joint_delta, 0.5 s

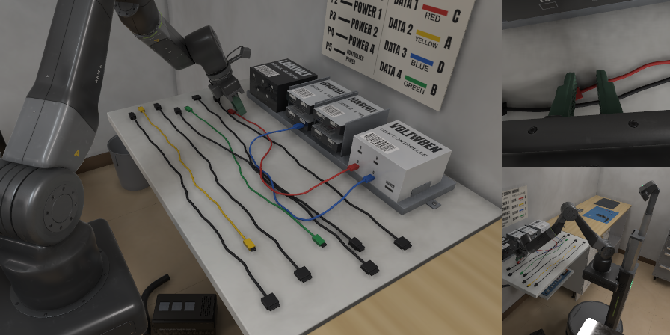R joints -42 53 77 -31 36 69, 619 343 22, 42 -3 -91, -6 -100 0, 23. Torso joints 490. Base. Camera 114 -567 575, 41 69 -59, 86 -51 1

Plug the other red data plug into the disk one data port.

R514484498579479318500 B500500500
